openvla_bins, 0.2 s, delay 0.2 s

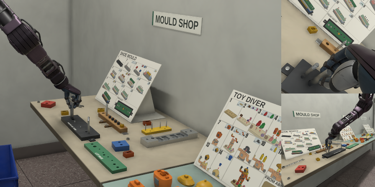R -303 55 1684, -6 95 32, 87 -11 47, 6, tips 12 30 105, 21 50 106, 5 47 105, -8 34 51, -18 34 46. Base. Camera 594, 4 -96 -27

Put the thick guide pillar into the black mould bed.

128 129 128 128 128 128 0 128 128 128 128 128 128 128 128 128 128 128 128 128 128 128 128 128 128
